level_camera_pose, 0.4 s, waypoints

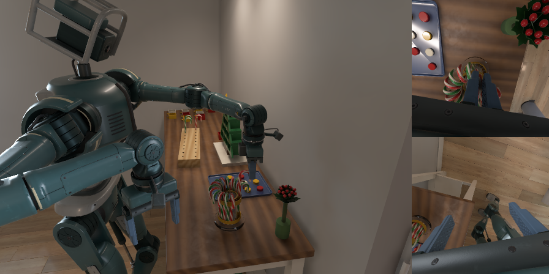R -129 438 483, 0 100 0, -80 0 -60, 96. L 142 478 769, 1 100 0, -2 0 -100, 8. Base. Camera 679, -1 40 92, 100 3 0
R468610371500600500420500440096 L535620442501600500498500400008 B500500500

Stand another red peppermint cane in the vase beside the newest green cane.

R468610371501600499420501440096 L536633442501600500498500400005
